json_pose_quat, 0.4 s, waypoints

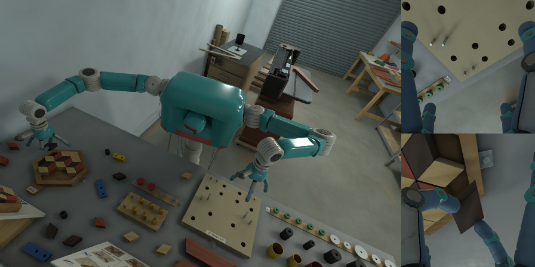R 429 -638 80, 0 -1 -100, -90 -43 0, 27, tips 0 -21 112, 85 0 117, 0 19 112, -87 0 116. L 389 308 238, 0 0 -100, 0 -100 0, 126, tips 0 73 123, 73 0 123, 0 -73 123, -73 0 123. Base. Camera 923 103 893, -75 -6 -66, -25 95 19
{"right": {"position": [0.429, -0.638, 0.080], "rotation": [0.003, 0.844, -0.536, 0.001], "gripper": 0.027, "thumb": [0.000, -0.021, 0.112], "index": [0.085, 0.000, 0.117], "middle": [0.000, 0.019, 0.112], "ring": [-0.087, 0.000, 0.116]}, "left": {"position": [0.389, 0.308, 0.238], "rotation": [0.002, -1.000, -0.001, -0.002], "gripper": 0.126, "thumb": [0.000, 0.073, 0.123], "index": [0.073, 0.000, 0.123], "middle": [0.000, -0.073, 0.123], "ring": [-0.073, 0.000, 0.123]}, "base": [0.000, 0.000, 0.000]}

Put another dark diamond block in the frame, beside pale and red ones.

{"right": {"position": [0.437, -0.629, 0.063], "rotation": [0.003, 0.830, -0.557, 0.001], "gripper": 0.012, "thumb": [0.000, -0.009, 0.104], "index": [0.079, 0.000, 0.120], "middle": [0.000, 0.002, 0.100], "ring": [-0.081, 0.000, 0.120]}}
